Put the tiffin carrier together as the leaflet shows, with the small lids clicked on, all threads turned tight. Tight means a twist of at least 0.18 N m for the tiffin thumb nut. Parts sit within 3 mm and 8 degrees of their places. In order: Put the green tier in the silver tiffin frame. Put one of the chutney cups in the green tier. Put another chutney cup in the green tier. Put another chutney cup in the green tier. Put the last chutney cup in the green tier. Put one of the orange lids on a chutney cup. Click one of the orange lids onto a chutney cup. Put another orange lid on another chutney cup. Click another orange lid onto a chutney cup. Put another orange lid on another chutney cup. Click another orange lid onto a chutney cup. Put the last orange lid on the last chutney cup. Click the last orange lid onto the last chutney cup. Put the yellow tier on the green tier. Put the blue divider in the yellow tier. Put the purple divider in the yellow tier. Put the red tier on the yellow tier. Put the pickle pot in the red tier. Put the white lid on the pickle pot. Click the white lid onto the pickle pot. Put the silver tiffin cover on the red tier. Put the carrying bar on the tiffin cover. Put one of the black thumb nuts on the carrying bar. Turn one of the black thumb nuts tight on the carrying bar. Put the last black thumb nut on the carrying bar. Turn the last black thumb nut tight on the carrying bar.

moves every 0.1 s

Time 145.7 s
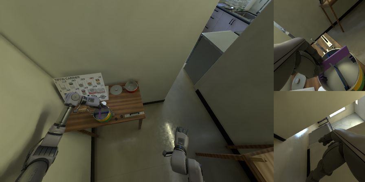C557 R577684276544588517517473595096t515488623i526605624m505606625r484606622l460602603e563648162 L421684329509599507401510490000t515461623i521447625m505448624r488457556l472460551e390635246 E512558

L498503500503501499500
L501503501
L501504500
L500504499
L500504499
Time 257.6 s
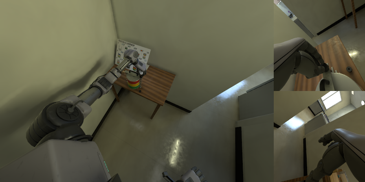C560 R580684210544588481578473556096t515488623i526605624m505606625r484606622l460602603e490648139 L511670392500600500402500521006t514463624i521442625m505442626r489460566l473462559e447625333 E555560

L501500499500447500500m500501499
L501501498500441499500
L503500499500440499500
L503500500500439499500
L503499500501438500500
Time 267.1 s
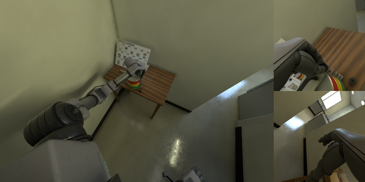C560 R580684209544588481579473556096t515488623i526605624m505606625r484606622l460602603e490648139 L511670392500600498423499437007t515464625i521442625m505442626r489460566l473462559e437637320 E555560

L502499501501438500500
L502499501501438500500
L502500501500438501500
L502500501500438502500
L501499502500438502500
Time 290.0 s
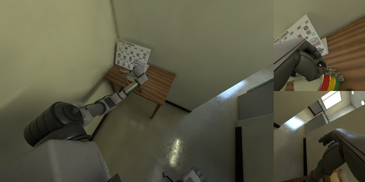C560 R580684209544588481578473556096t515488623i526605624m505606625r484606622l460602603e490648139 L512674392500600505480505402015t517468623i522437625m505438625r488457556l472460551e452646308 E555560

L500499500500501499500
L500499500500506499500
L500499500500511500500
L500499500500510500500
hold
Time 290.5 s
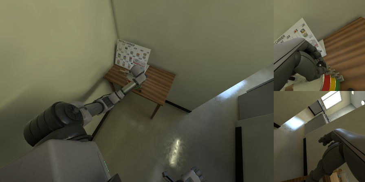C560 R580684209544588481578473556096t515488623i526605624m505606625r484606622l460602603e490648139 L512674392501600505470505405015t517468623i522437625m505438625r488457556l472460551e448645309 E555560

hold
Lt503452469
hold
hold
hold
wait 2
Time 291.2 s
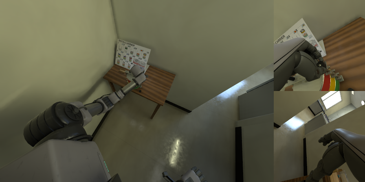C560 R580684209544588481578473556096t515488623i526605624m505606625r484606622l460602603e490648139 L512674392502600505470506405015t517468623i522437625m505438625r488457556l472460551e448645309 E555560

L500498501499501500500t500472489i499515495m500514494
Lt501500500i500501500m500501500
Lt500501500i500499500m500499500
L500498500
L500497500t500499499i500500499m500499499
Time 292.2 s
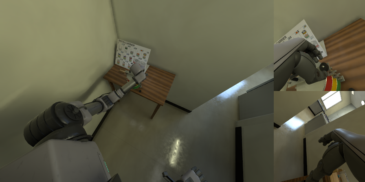C560 R580684209544588481578473556096t515488623i526605624m505606625r484606622l460602603e490648139 L511669393502600505471505404035t516478624i523427625m505428625r489460561l473462556e448644310 E555560

L500482500500493500500i500501500r500500505l500501504
L504485496500490500500t499499501r500500504l500500503
L507493486500490500500i500501500
L507499480500493500500
L504502485
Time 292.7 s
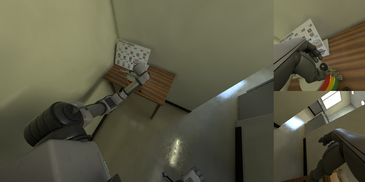C560 R580684209544588481578473556096t515488623i526605624m505606625r484606622l460602603e490648139 L513665387501600505485505401034t515478625i523429625m505428625r489460566l473462559e453646307 E555560

L501501494499499500500
hold
hold
hold
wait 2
L500501501
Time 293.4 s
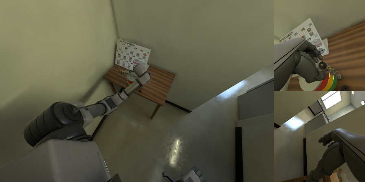C560 R580684209544588481578473556096t515488623i526605624m505606625r484606622l460602603e490648139 L513665386501600504485504401034t515478625i523429625m505428625r489460566l473462559e454646307 E555560

hold
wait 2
Lt500501500i500498501m500501500
Lt500508501i501490502m500509496
Lt500520501i502479501m500522479
Lt500529499i503473499m500526459
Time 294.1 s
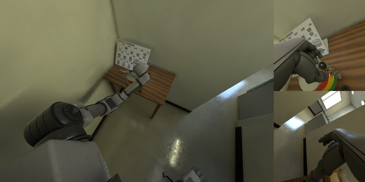C560 R580684209544588481578473556096t515488623i526605624m505606625r484606622l460602603e490648139 L513665387501600504485504401042t515487626i524417627m505441617r489460566l473462559e454646307 E555560

Lt500526497i502478497m500517461
hold
Lm500502492
Lm500499495
hold
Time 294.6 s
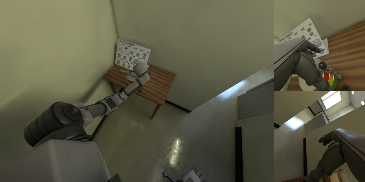C560 R580684209544588481578473556096t515488623i526605624m505606625r484606622l460602603e490648139 L513665387501600504485504401069t515512623i526399626m505458577r489460566l473462559e454646307 E555560

hold
B500502502
B501510508
B501519516
B501521517
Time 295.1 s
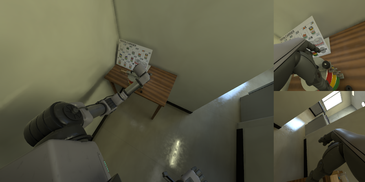C560 R582681210544588483577473558096t515488623i526605624m505606625r484606622l460602603e494645137 L510662385501600504488504401070t515512623i526399626m505456575r489460566l473462559e453643304 E555560

B501513511
L501501498
L503502495500500500500
hold
hold
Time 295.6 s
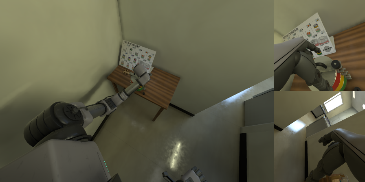C560 R583685208544588481579473556096t515488623i526605624m505606625r484606622l460602603e493649137 L516666385501600504485504401070t515512623i526399626m505456575r489460566l473462559e457647305 E555560

hold
hold
hold
hold
hold
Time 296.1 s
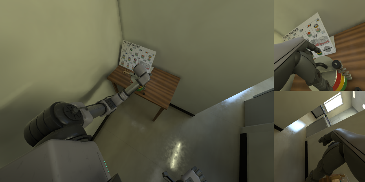C560 R583685208544588481579473556096t515488623i526605624m505606625r484606622l460602603e493649137 L516666385501600504485505401070t515512623i526399626m505456575r489460566l473462559e457647305 E555560

hold
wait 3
L504493490t500493502i500500499
L508486479500498500500t500490502i500503500
L509481471500489500500t500488501i499506500
L506481470499478500500t500489500i499506499
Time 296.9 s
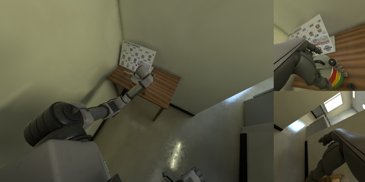C560 R583685208544588481579473556096t515488623i526605624m505606625r484606622l460602603e493649137 L519660376501600505496505400054t515501625i525406627m505456575r489460566l473462559e462649300 E555560

L506488474499472500500t500490499
L507499480499472500500t500491500i500505499
L506513486499478501500t500490500i499507500
L505524491499486501500t500489500i499510500
L502540496t500490500i499511500
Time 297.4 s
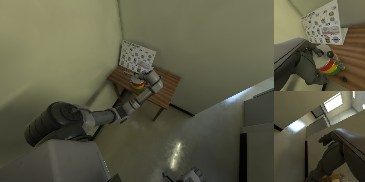C560 R583685208544588481579473556096t515488623i526605624m505606625r484606622l460602603e493649137 L522665368499600504533503406032t515485624i524418626m505456575r489460566l473462559e476649291 E555560

L500554499500498500500t500492500i499510500
L499561500t500494500i499510500
L500562500t500497499i499508499m500500499
L501561500t502476493i498526492m500500497r500499498l500500498
L500559500t500501500i500501500m500500499r500500501l500501500
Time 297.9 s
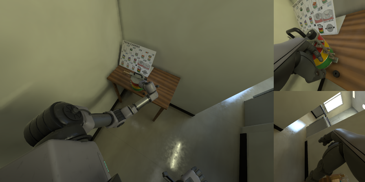C560 R583685208544588481579473556096t515488623i526605624m505606625r484606622l460602603e493649137 L522693368499600503533503406010t516472623i522436624m505456573r489460565l473462559e472652286 E555560

L500550500t500495499i499505499r500500501
L500539500t499511503i501488503m500500502l500500501
L500522500m500500501
hold
hold
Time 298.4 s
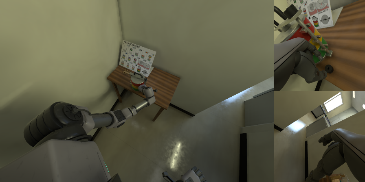C560 R583685208544588481579473556096t515488623i526605624m505606625r484606622l460602603e493649137 L521710368499600503533503406019t515477625i523430625m505456574r489460566l473462559e472652286 E555560

hold
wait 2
L500511501
L500521501
L500523501499500500500
L500518501
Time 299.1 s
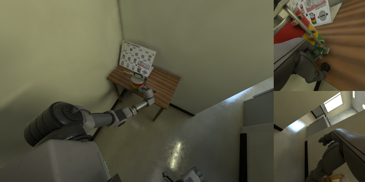C560 R583685208544588481578473556096t515488623i526605624m505606625r484606622l460602603e493649137 L522717368499600503533503406019t515477625i523430625m505456574r489460566l473462559e473651287 E555560

L500513501
L500508500
L500504500
hold
L500500500
hold
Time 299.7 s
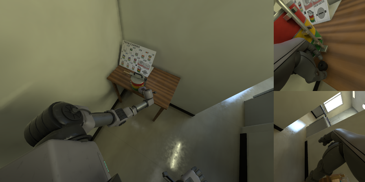C560 R583685208544588481579473556096t515488623i526605624m505606625r484606622l460602603e493649137 L522720368499600503533503406019t515477625i523430625m505456574r489460566l473462559e474650288 E555560

Lt500497500i500501500
Lt500494500i500504500
Lt500494500
Lt500495500i500504500
Lt500495500i500504500
Lt500498500i500501500
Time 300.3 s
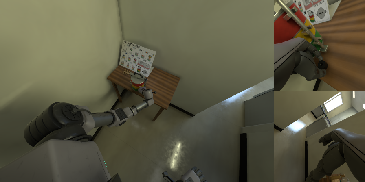C560 R583685208544588481579473556096t515488623i526605624m505606625r484606622l460602603e493649137 L521720368499600503533503406011t515471625i522434626m505456574r489460566l473462559e474650288 E555560

Lt501494498i500506498m500500499r500500499l500500499
Lt501489496i499511496m500500497r500500497l500500497
Lt501488496i499512496
L500498500t501488497m500500497r500500497l500500498
L500495500t502488497i499511497m500500497r500500497l500500498
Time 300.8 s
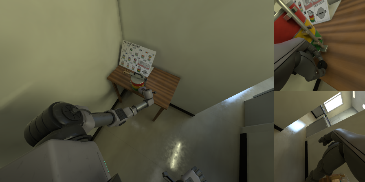C560 R583685208544588481579473556096t515488623i526605624m505606625r484606622l460602603e493649137 L521720368499600503533503406008t514469624i522435625m505456571r489460563l473462556e474650287 E555560

L500487500m500500497r500500497l500500498
L500478500m500500497r500500497l500500498
L500464500
L500452501t503489497m500500497r500499497l500499498
L500443501
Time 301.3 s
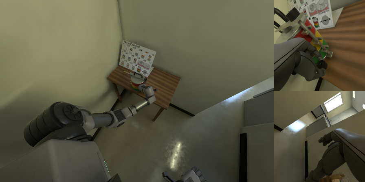C560 R583685208544588481579473556096t515488623i526605624m505606625r484606622l460602603e493649137 L521706368500600503533503406008t514469624i522435625m505456566r489460559l473462554e472652286 E555560

L500440501m500500497r500499498l500499498
L499439500500499500500
L496441501500498500500m500499498r500499499l500499499
L488443504500497501500
L478445508500496501500
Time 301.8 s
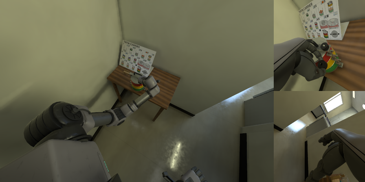C560 R583685208544588481578473556096t515488623i526605624m505606625r484606622l460602603e493649137 L520678369500600503535503406009t515469624i522435625m505456563r488458556l472461551e472651289 E555560

L467454512499495501500
L459462516499495500500
L452472520500494500500
L448483524500494501500
L449497530499493501500
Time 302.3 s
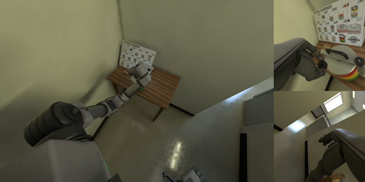C560 R583685208544588481578473556096t515488623i526605624m505606625r484606622l460602603e493649137 L498657378499600503544503410009t515469624i522435625m505455563r488458556l472461551e455647305 E555560

L456507537500492500500
L472516545500491500500
L490521548500490500500
L504523540500490500500
L510521527501492500500
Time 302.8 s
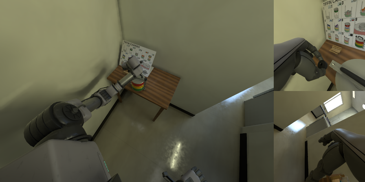C560 R583685208544588481578473556096t515488623i526605624m505606625r484606622l460602603e493649137 L486665399499600501558502419009t515469624i522435625m505455563r488458556l472461551e449640317 E555560

L508513512501496500500
L505505504
hold
hold
hold
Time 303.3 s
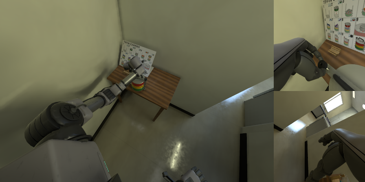C560 R583685208544588481579473556096t515488623i526605624m505606625r484606622l460602603e493649137 L488668403499600502561502421009t515469624i522435625m505455563r488458556l472461551e455639318 E555560

hold
L500502500
L500504500
L500506499500500501500
L500506499
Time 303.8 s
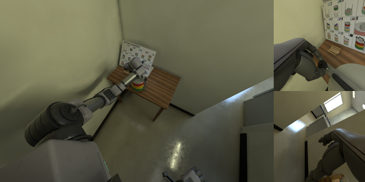C560 R583685208544588481579473556096t515488623i526605624m505606625r484606622l460602603e493649137 L488670402498600502561503421009t515469624i522435625m505455563r488458556l472461551e455639317 E555560

L500505499
L500503500
L499502501
L499502501
L499501501
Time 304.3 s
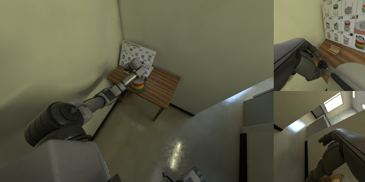C560 R583685208544588481579473556096t515488623i526605624m505606625r484606622l460602603e493649137 L488671402498600502561503421009t515469624i522435625m505455563r488458556l472461551e455640317 E555560

L501501502
L502501501
L503502499
L502502498
L501502497
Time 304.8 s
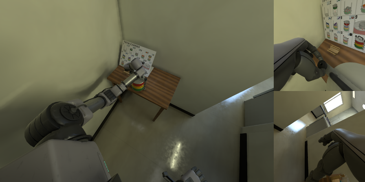C560 R583685208544588481579473556096t515488623i526605624m505606625r484606622l460602603e493649137 L488672402498600502561503421009t515470624i522436625m505455563r488458556l472461551e456640317 E555560

L498501497
L497501498
L497501501
L498501502
L500501502
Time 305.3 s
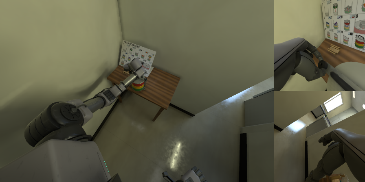C560 R583685208544588481579473556096t515488623i526605624m505606625r484606622l460602603e493649137 L488672402498600502561503421009t515470624i522436625m505455563r488458556l472461551e454640317 E555560

L501502501
L501504500
L500505500
L500506500
L500505500
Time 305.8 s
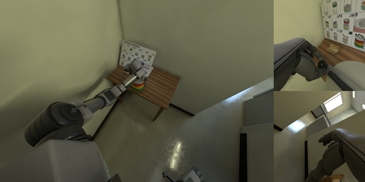C560 R583685208544588481578473556096t515488623i526605624m505606625r484606622l460602603e493649137 L488674402498600502561503421009t515470624i522436625m505455563r488458556l472461551e455640316 E555560

hold
hold
L499501501500524500500
L499501502500549499500
L497500502500561499500
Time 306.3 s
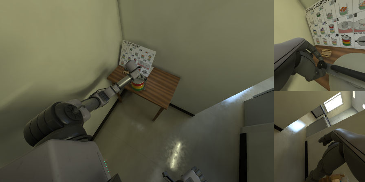C560 R582685208544588481579473556096t515488623i526605624m505606625r484606622l460602603e493649137 L488675403500600503521503402009t516470624i522437625m505455563r488458556l472461551e444641316 E555560

L499500502500562500500
L500500502500562500500
L500500501500561499500t500488497r500499500l500499499
L500500501500556498500
L500501501500551498500
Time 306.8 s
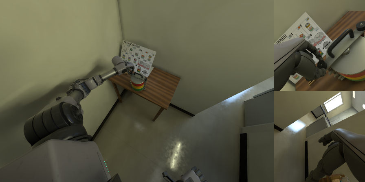C560 R583685208544588481579473556096t515488623i526605624m505606625r484606622l460602603e493649137 L488675403501600501426502432009t515470624i522436625m505455563r488457556l472460551e416625324 E555560

L500501502500548499500
L501500502500547499500
L501500502500548499500
L502500500500536499500
hold
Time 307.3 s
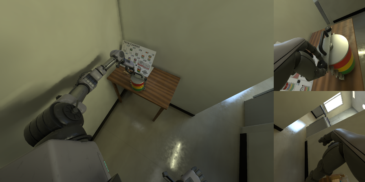C560 R583685208544588481578473556096t515488623i526605624m505606625r484606622l460602603e493649137 L488675404503600500400503497009t515470624i522436625m505455563r488457556l472460550e427619333 E555560

L501500500
L501500500500501500500
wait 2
Li499509497
Lt500495499i500504499
Lt500501500i500499500
hold
Li500499500
Lt500500499i500499500
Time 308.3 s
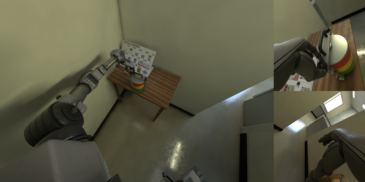C560 R583685208544588481579473556096t515488623i526605624m505606625r484606622l460602603e493649137 L489675404503600500400503499012t515472624i522435625m505455563r488457556l472460550e429619334 E555560

Lt500501500i500498500
Lt500501500
L500499500t500501500i500499500
L500496500i500501500
L500493500i500501500
L500489500t500501500i500500501m500501503r500501503l500501502
L500486500i500499500m500501507r500501505l501502505
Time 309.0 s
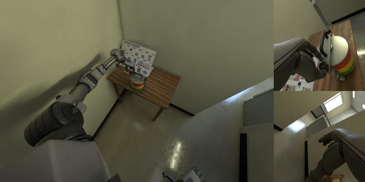C560 R583685208544588481579473556096t515488623i526605624m505606625r484606622l460602603e493649137 L489672403503600500400503499014t515474624i522434625m505456564r488457557l472460551e428618334 E555560

L499484499500495501500i500498500m500502507r500501505l501502506
L498483497500488503500m500500506r500501505l500502505
L498489496499477503500m500500505r500501504l500501504
L500495497499467502500r500501504
L501500498500461500500r500501502
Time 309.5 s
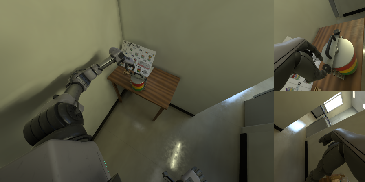C560 R583685208544588481579473556096t515488623i526605624m505606625r484606622l460602603e493649137 L488666403499600499405499469015t514475624i522432625m505457573r489459565l473463559e417615332 E555560

L502500499501460499500
L502500500500460499500
L502500500500459499500
L502500500500458500500
L501500500500459500500
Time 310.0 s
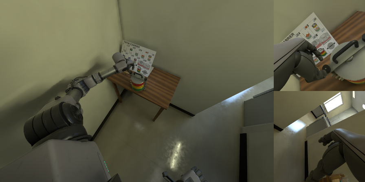C560 R582685208544588481579473556096t515488623i526605624m505606625r484606622l460602603e493649137 L489665402500600500449500414015t514475624i522432625m505457574r489460566l473463559e417625325 E555560

L501500501500458500500
L500501501500459501500
L501501500500470501500
hold
hold
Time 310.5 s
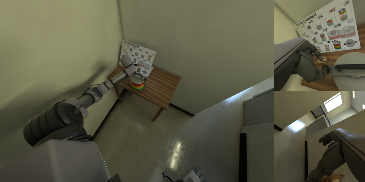C560 R583685208544588481578473556096t515488623i526605624m505606625r484606622l460602603e493649137 L489665403501600500503500400015t514475624i522432625m505457574r489460566l473463559e433636320 E555560

hold
hold
Lt500503501i500497501m500500502
Lt500512502i501486503m500498516
Lt500524501i502474501m500485536
